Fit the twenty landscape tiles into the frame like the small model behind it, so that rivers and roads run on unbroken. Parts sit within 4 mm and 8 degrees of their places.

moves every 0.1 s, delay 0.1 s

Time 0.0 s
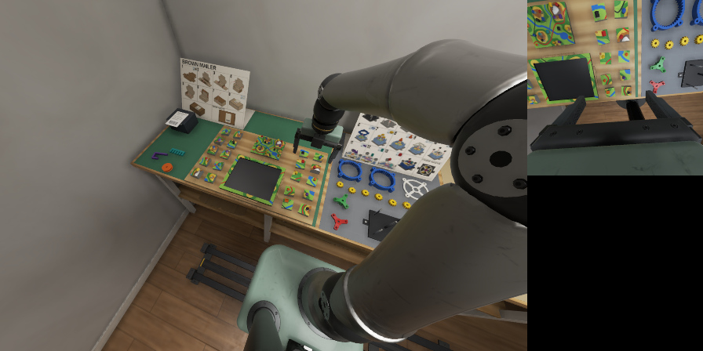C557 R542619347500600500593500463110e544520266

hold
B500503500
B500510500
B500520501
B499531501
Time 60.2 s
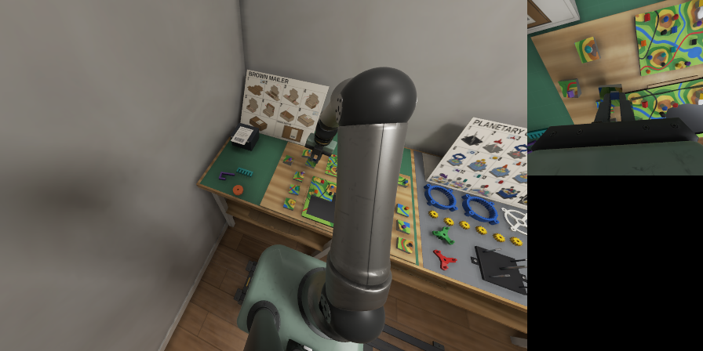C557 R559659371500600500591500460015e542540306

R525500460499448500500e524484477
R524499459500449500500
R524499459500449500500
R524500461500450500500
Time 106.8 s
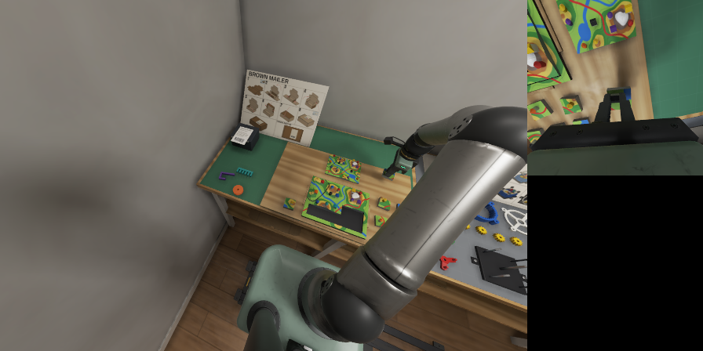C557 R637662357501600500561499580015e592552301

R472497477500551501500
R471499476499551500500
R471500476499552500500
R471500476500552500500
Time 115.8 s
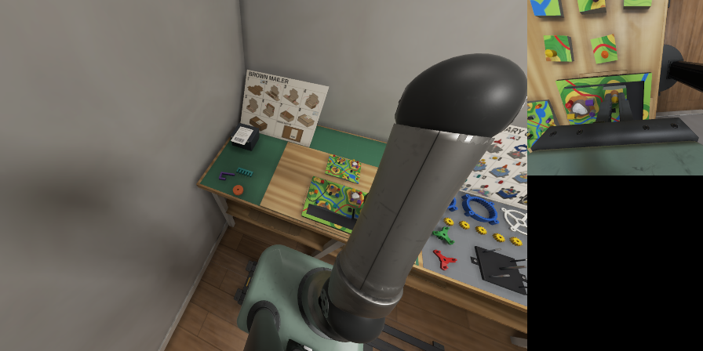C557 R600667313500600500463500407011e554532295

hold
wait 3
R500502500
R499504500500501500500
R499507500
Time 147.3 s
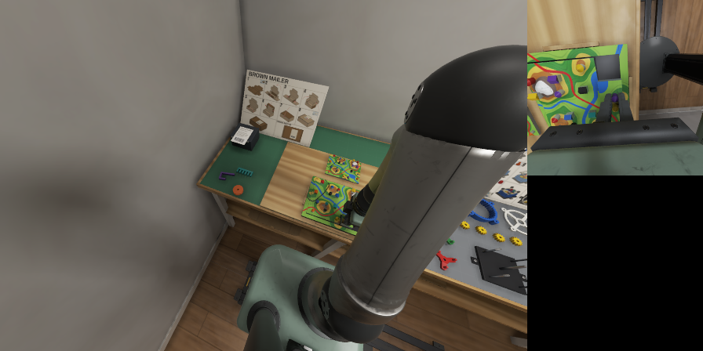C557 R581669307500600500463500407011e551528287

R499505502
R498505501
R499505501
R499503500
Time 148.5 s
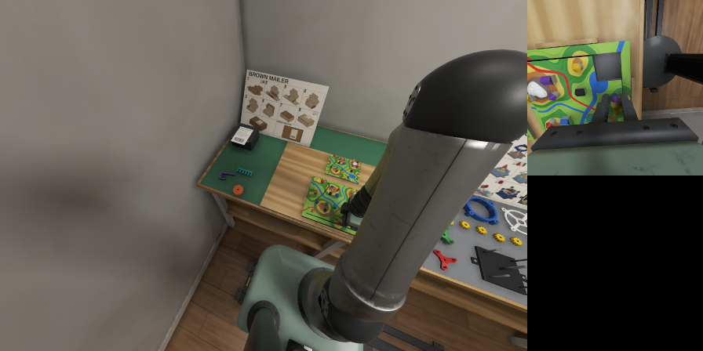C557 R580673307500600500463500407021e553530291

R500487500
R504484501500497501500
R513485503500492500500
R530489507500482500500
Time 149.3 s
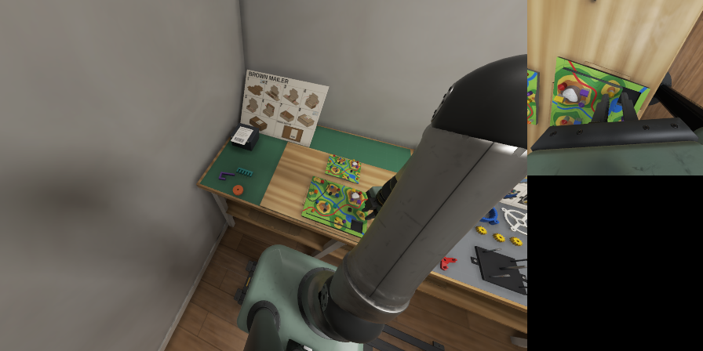C557 R604666312500600500512500401021e560529288

R565500514500460499500
R565500514500460499500
R564500514500461500500
R557502512500465500500
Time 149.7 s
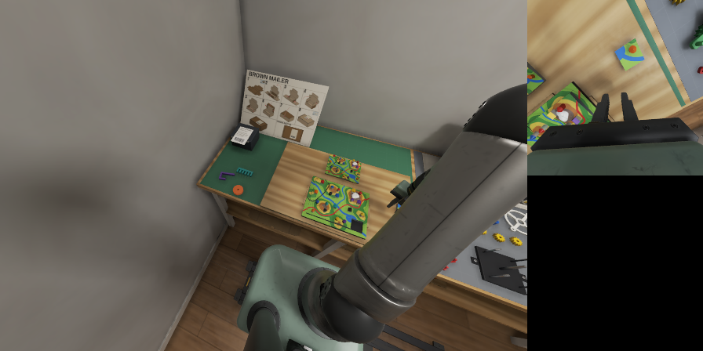C557 R632666318500600499566500425021e579537291

R546505510501471499500
R530507507501481499500e521516503
R515507503500491500500e510510504
R505505501500497500500
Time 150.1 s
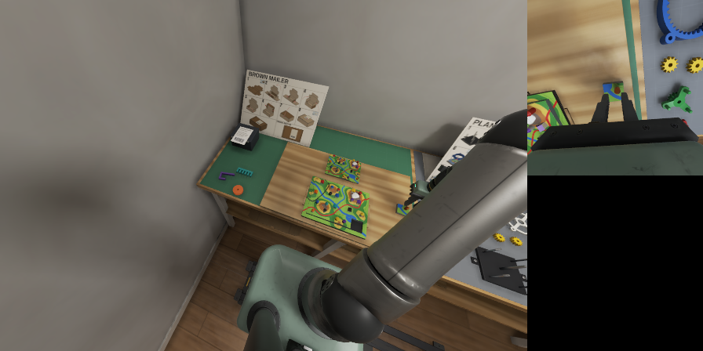C557 R650668322500600500589500454021e592545292

R501503501
hold
hold
hold
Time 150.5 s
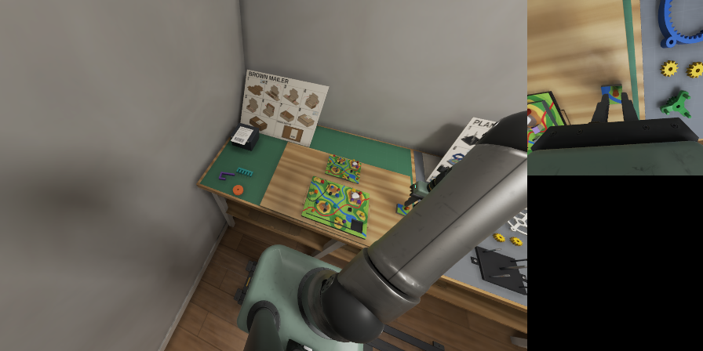C557 R651669322500600500590500456021e594547293

hold
R500504499
R500508498
R500511499
R500511500
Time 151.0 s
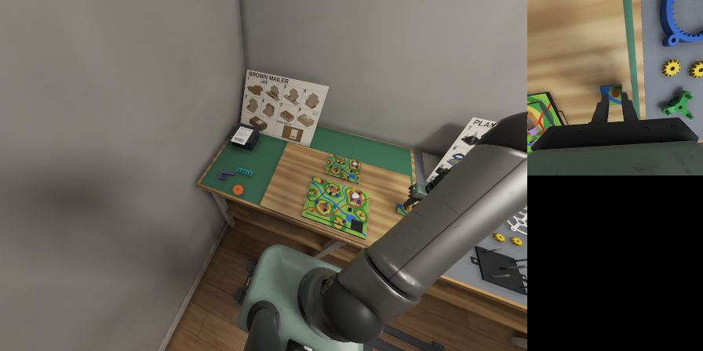C557 R650671322500600500590500456021e595547293

R500510500
R500508500
R500504500
hold
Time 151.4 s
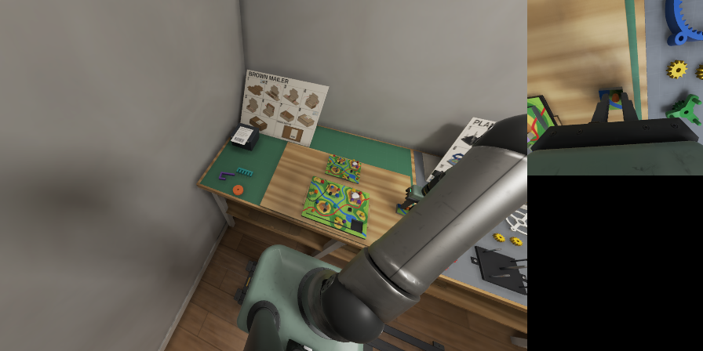C557 R650675322500600500590500456021e596550294

hold
R500500500500500500478
hold
hold
hold
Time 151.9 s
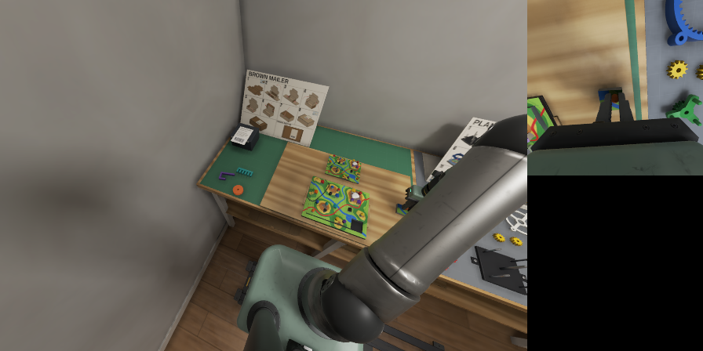C557 R650675322500600500590500456011e596550294

R498495499
R494487498
R480477494500499500500
R461471488500498500500
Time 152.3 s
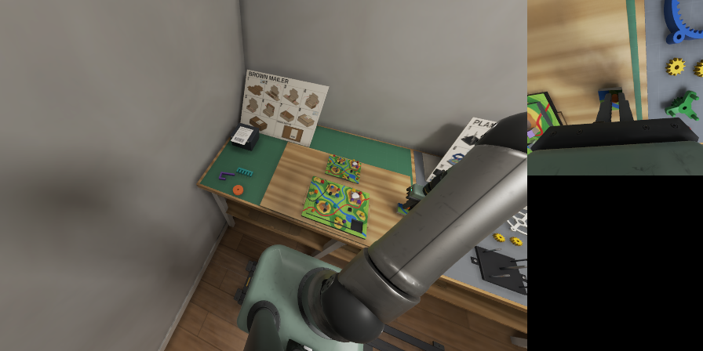C557 R648672321500600500590500456011e595548293

R447473483500498500500
R440482481500497500500
R438491481
R437496480499497501500
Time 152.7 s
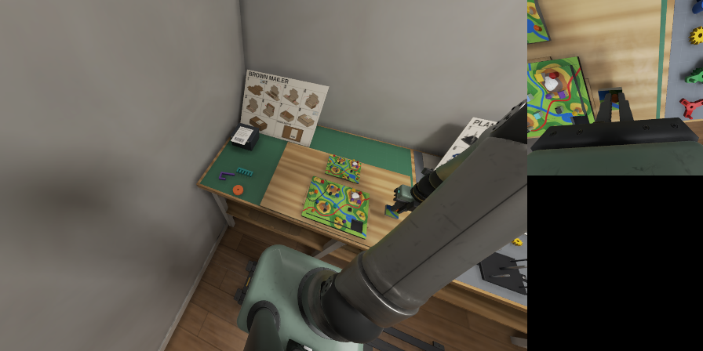C557 R625662314501600501591500459011e579533284

R442499481499497501500
R448501484
R461506488500499500500
R477514493
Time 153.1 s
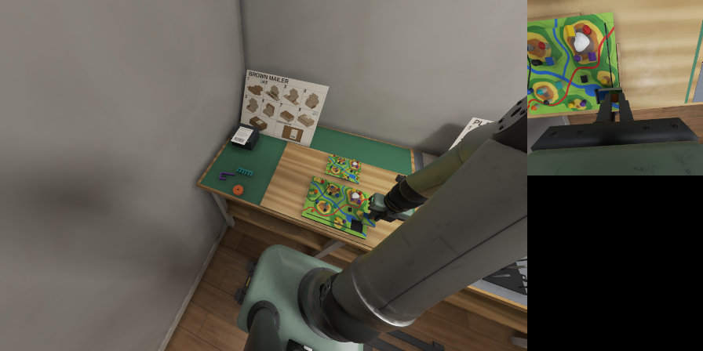C557 R600662306501600500592500462011e566525277

R490517497500499501500
R497514499
R500508500
R500504500
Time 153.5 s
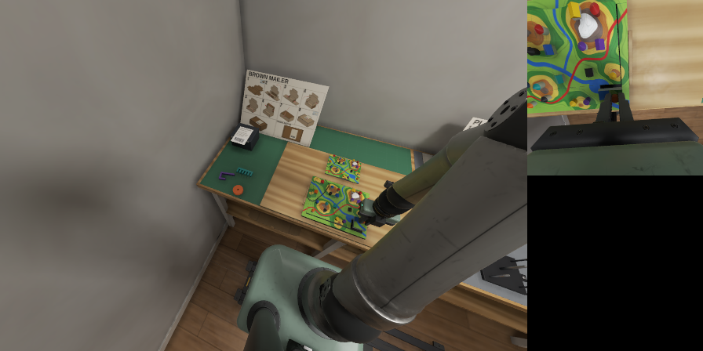C557 R596668305500600500593500463011e567527279

R500502500
R500501500
R500501500
hold
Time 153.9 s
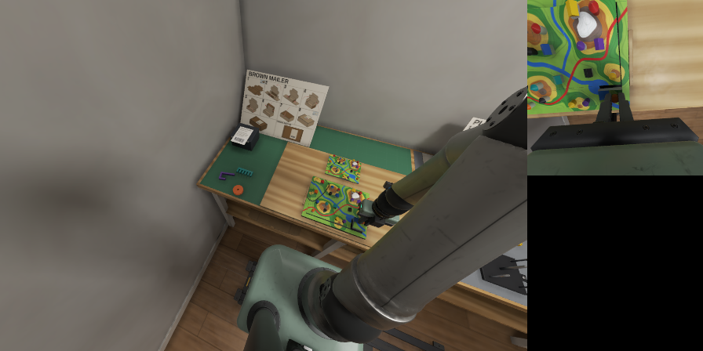C557 R596669305500600500593500463011e568527280

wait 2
R501501500500501500500
R501503500
R501506500
R500507500
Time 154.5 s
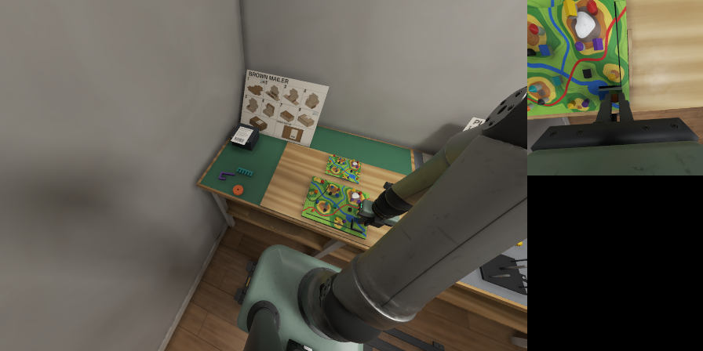C557 R596669305500600500593500462011e569528281

R499507501
R499506501
R500505501
R500505500
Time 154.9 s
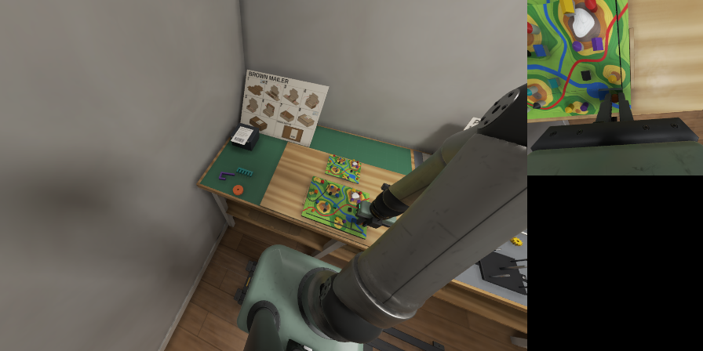C557 R596672305500600500593500462011e571530283

R500505500
R500504500
hold
hold
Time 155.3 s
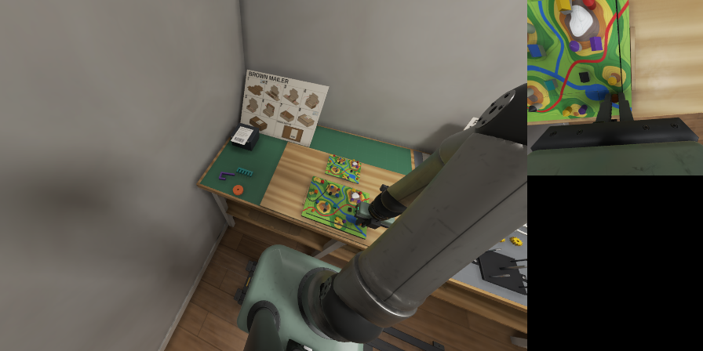C557 R596674305500600500593500462011e573531285

R500500500500500500510
hold
hold
hold
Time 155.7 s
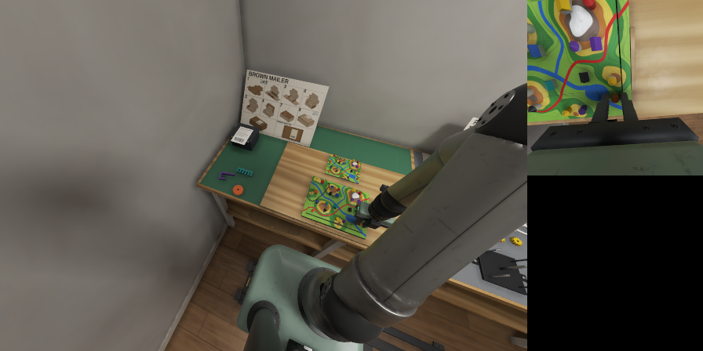C557 R596674305500600500593500462021e573531285

hold
R500496500
R500490500
R500482500
R500478500
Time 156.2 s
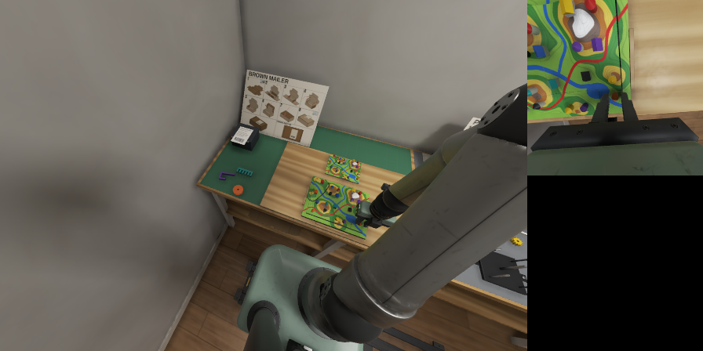C557 R596671305500600500593500462021e571530283

R500479500
R500483500
R500491500
hold
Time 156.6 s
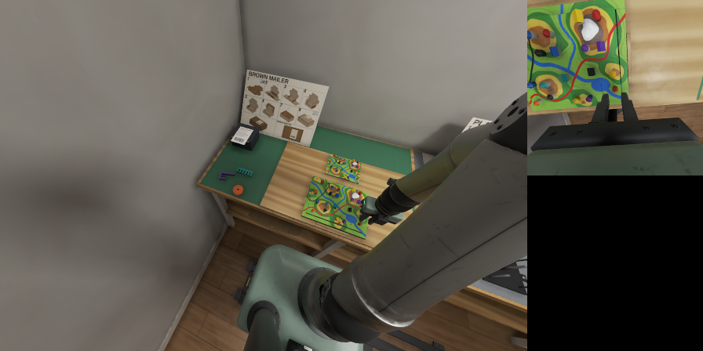C557 R596663305500600500593500462021e565525277

hold
hold
hold
R500491500500500500540
R500479500500500500540
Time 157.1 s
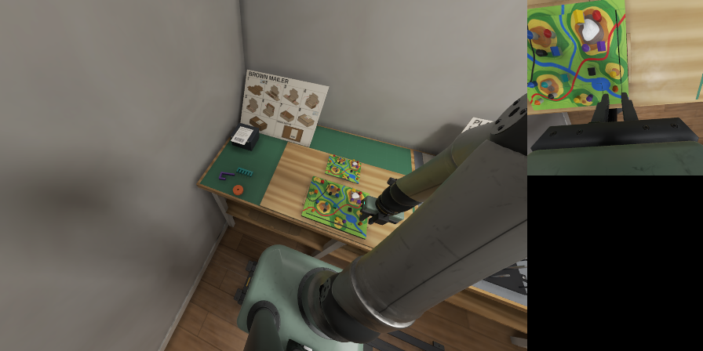C557 R596663305500600500593500462021e564525276

R500464500500500500540
R500455501500500500540
R500457500500501500535
R500466500
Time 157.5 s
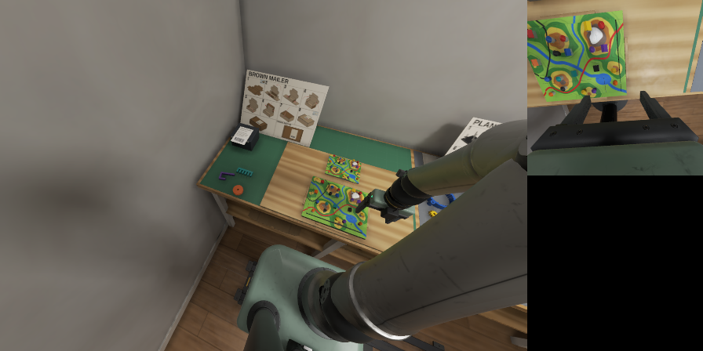C557 R596649305500600500593500462102e557520264

R501482500
R500495500
R500500500
hold
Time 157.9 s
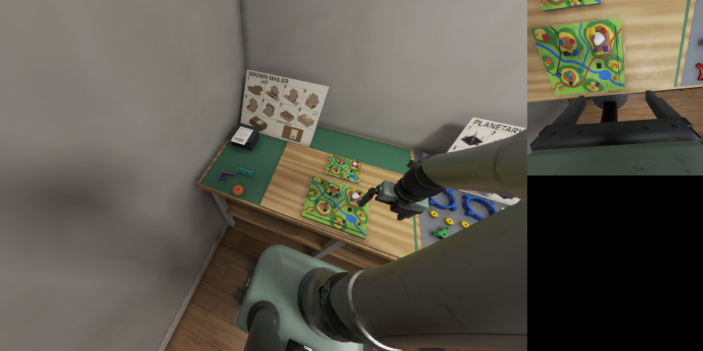C557 R596639305500600500592500461110e553518256

hold
hold
hold
hold
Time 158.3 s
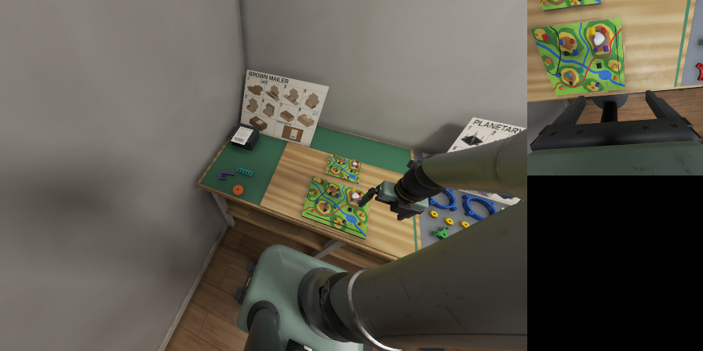C557 R596639305500600500592500461110e553518256

hold
hold
hold
hold
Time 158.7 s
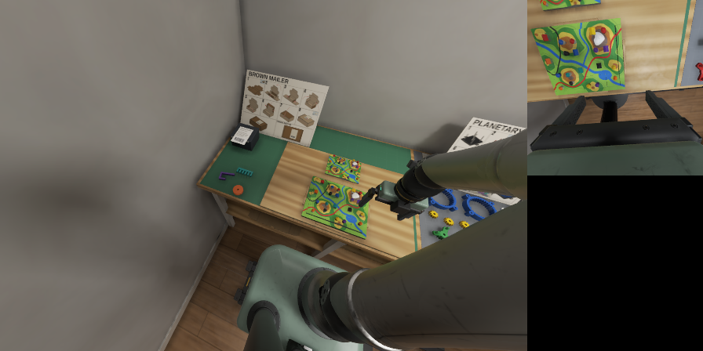C557 R596639305500600500592500461110e553518256

done
